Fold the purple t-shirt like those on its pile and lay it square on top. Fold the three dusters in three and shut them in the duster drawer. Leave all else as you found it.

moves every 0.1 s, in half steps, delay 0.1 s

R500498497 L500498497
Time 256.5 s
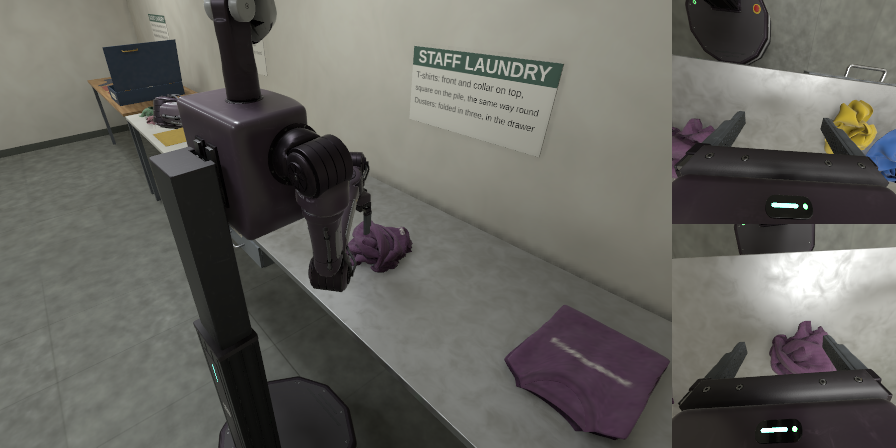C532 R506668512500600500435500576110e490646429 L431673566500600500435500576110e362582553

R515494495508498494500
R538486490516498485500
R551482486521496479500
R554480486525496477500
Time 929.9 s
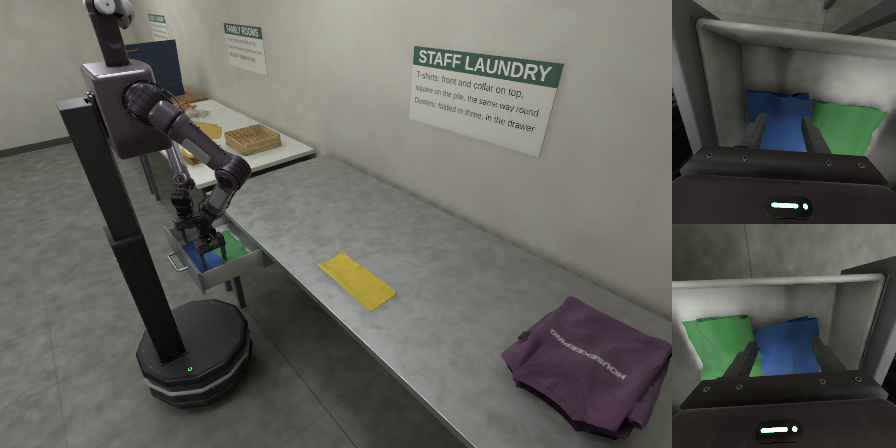C532 R362744567500600500424500435074e410626530 L324744612500600500579500562051e298631672

R516438519498502499496e523472491 L517436523e492474530
R514436517498502499500e521474494 L517436523502500501496e495474527
R514436517500502500496e521474491 L516436522e493478523
R517436517500504500500 L517438520500498500496
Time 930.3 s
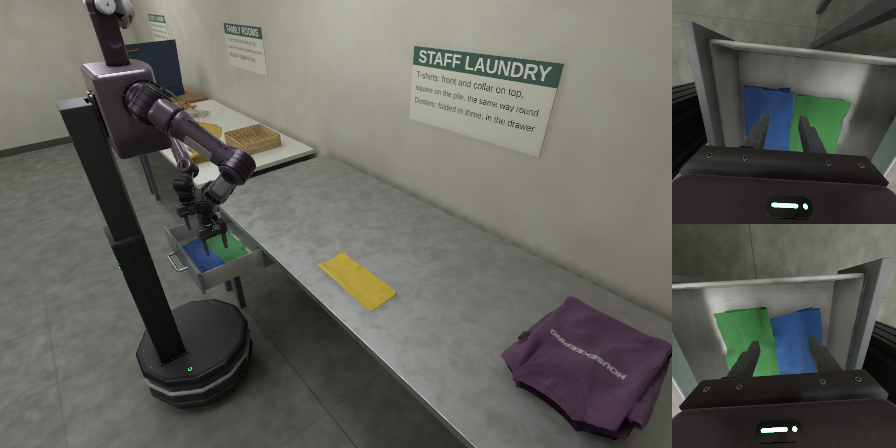C532 R366730571500600500423500436066e415620527 L329730617500600500579500562042e296625679

R515436516498504499496 L517438520
R515438516 L517436523500500500496
R515442516500502500496 L516440522
R509464508 L510464513503500500500
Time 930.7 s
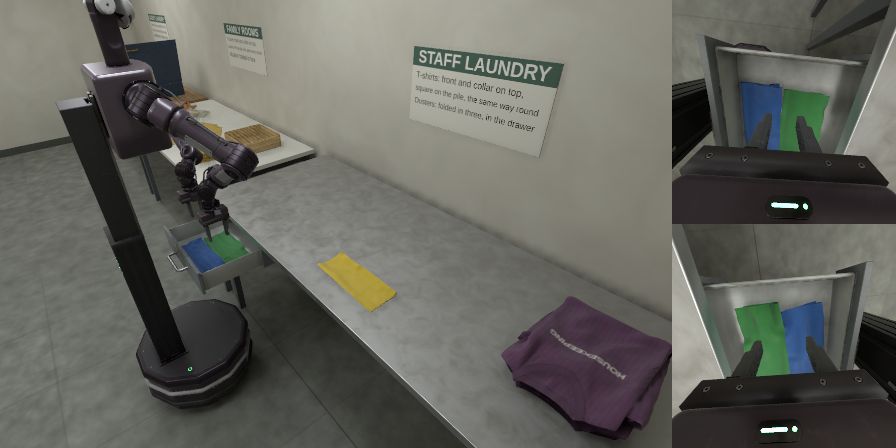C532 R370716575500600500422500438058e419615525 L333716622500600500578500562034e294621683

R502488501498500499496
R498500499498500499500
R497500500500500500496 L497500497
hold
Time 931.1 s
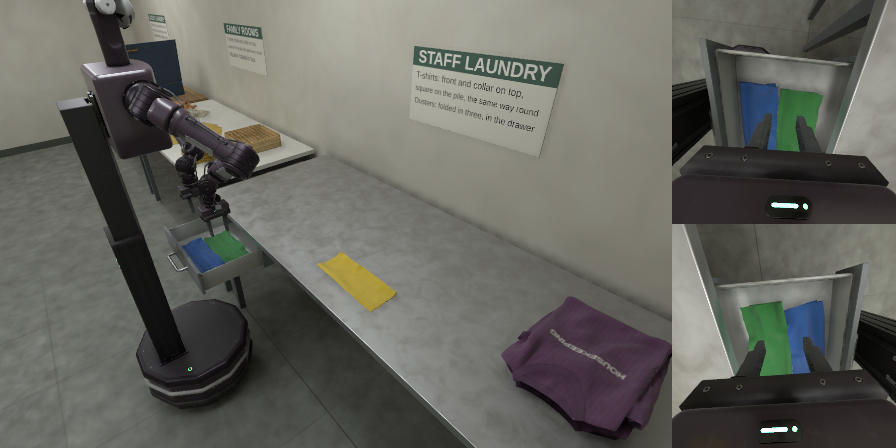C532 R371713575500600499421500438050e420614525 L334713623501600501578499562034e294620684

R498500499500500500496
hold
R498500499500500500496
hold
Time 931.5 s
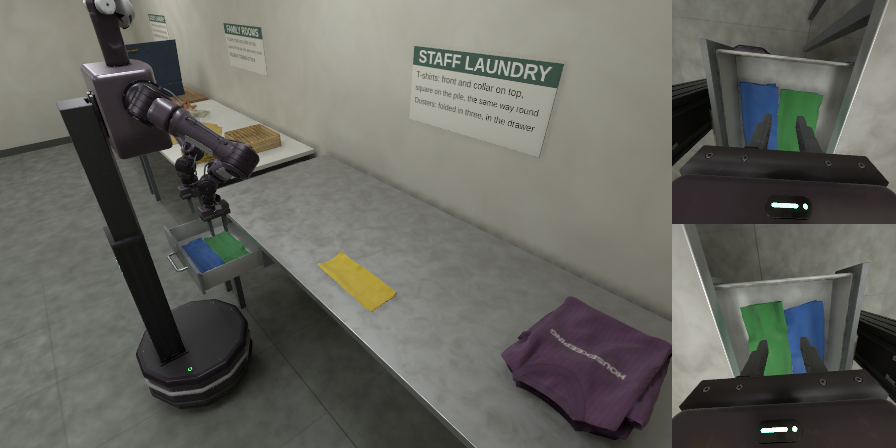C532 R371713575500600499421500438042e420614525 L334713623500600501578499562034e294620684

R498500499500500500496
hold
R498500499500500500496
R505494507 L508494507499500502496
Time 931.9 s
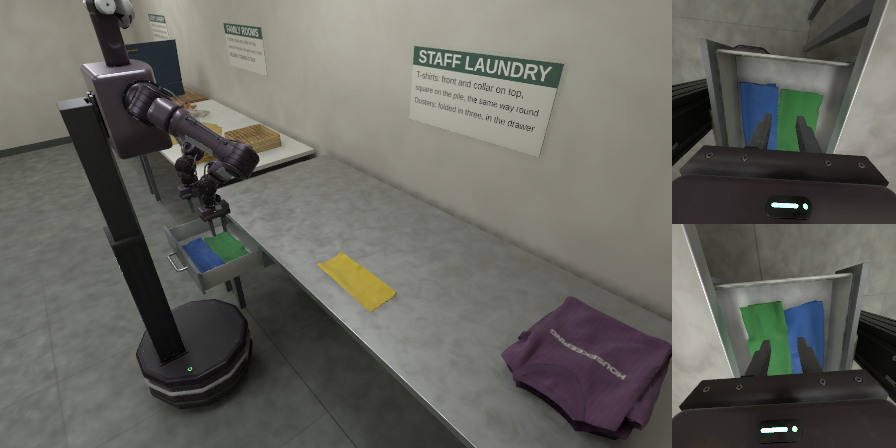C532 R371713575500600499421500438034e420614525 L334713623500600501578499562034e294620684

R521482521500502500496 L523482522499502502500
R535472533e515482513 L538472535
R538470538502502501496e516478519 L543470539500502500496
R546476542 L547476543500502500496
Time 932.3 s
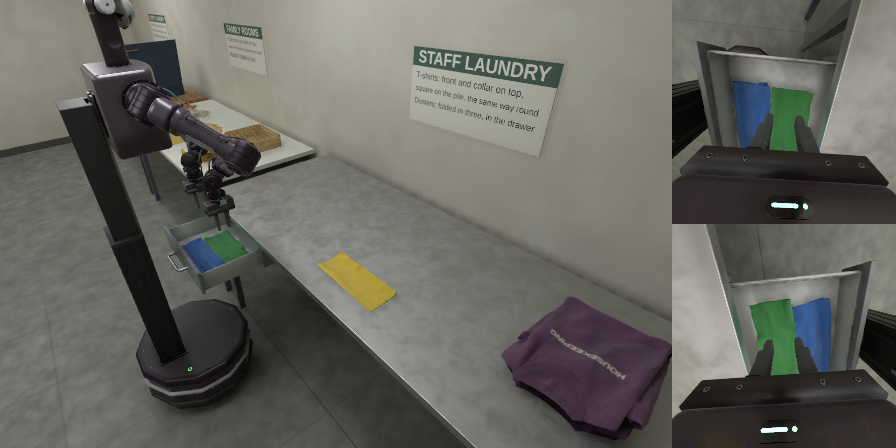C532 R377708582500600500421500439026e422611527 L341708629500600500579500561028e297617686

R561486552500502500496 L561488552500502500496e528478511
R571496559 L573496560500502500496e535480509
R577500561500500500496 L576498562500500500496e536484504
R578500562 L576500562500500500496
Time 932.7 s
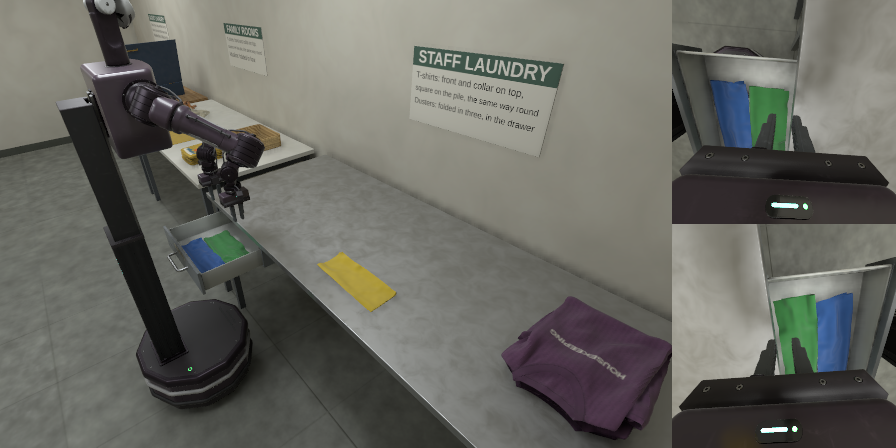C532 R393707594499600500420499440018e424607533 L356707642500600500580501560020e303613688

R576498562501500498496 L577498561500500500496
R574498561 L575498560500500500496
R575498560500500500496 L575498560501500498496
R577498561 L576500562501500498496
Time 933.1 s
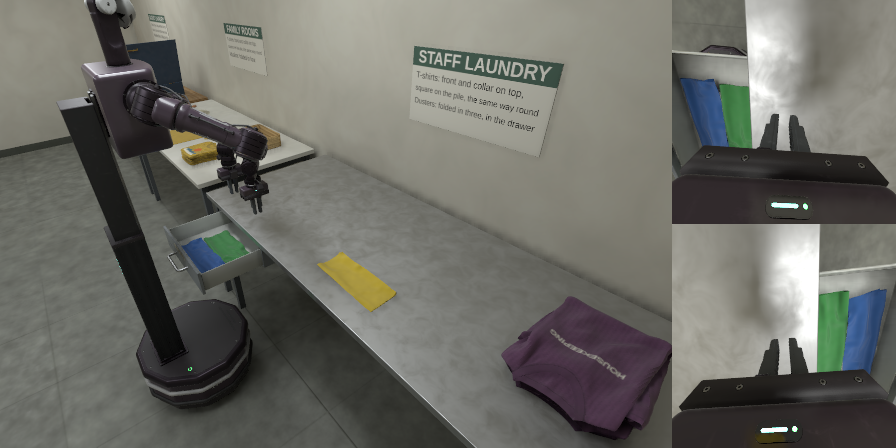C532 R408707606500600500420500440010e425606539 L371707653499600499580501560012e310611687

R577498561 L576498562500500500497
R560498549501500498500 L560498549
R527498523 L529498522
hold
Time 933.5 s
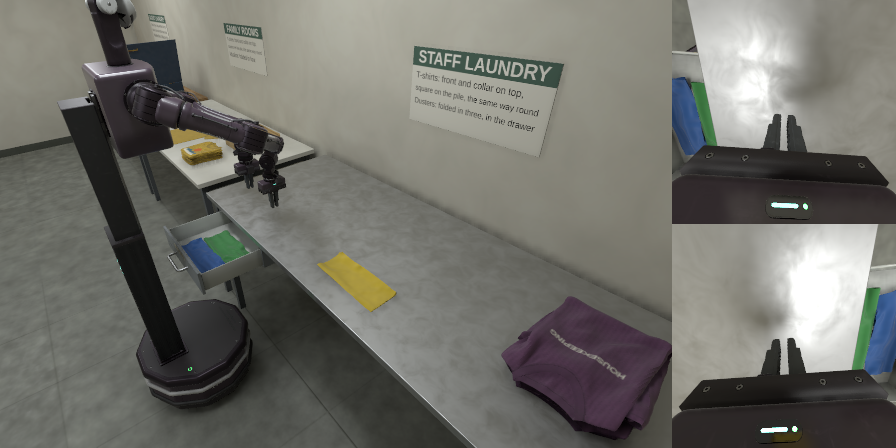C532 R423707617499600500420499440010e424605550 L386707665499600499580501560008e320609684

R495496496501500498503 L495496496
R497498497501500498503
R498500499500500500503
R500500500500500500503
